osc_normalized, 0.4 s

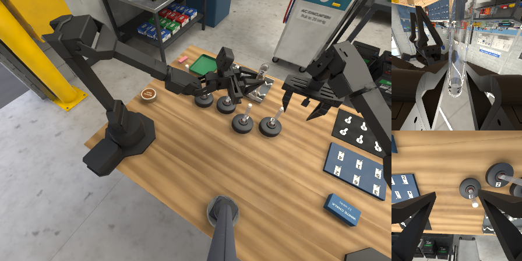R 356 -52 1049, -4 -7 -100, -1 100 -7, 66. L 358 95 1114, 64 -77 6, 77 64 -1, 20. Camera -103 37 1503, 43 28 -86, 54 -84 0

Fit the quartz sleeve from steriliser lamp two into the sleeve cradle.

[0.000, 0.000, 0.000, 0.000, 0.000, 0.000, -1.00, 0.087, 0.052, 0.068, 0.027, 0.056, 0.051, 0.49]
